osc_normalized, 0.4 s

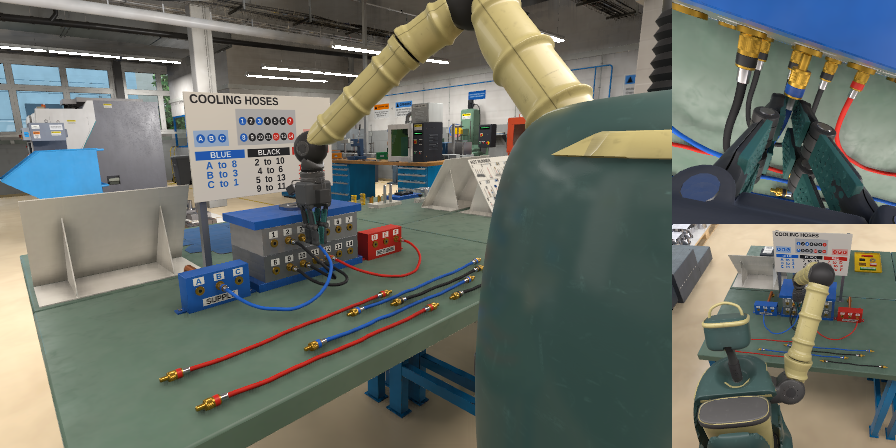R 739 -341 137, -3 1 -100, -24 -97 -1, 10. Base. Camera 73 458 391, 59 -78 -21, -80 -59 -3

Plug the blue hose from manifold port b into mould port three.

[0.029, -0.007, 0.000, 0.000, 0.000, 0.000, 0.99, 0.000, 0.000, 0.000]
